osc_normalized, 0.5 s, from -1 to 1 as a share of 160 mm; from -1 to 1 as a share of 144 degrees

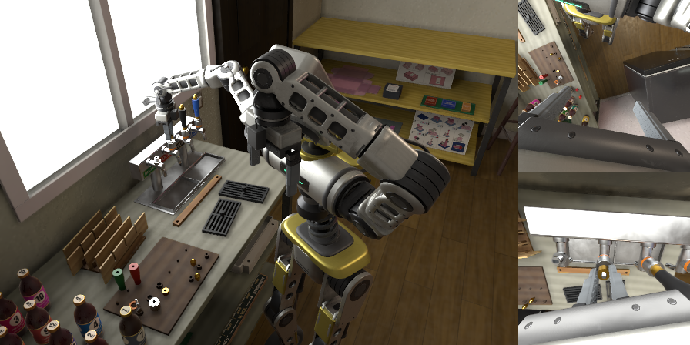R 157 -725 262, 0 0 -100, -69 -72 0, 20. L 280 136 643, 0 0 -100, 0 100 0, 110. Base. Camera 665 661 1124, -45 -67 -59, -82 57 -1

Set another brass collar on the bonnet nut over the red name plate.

[-0.003, 0.001, -0.059, 0.000, 0.000, 0.018, 1.00, 0.000, 0.000, 0.000, 0.000, 0.000, 0.000, -1.00, 0.000, 0.000, 0.000]
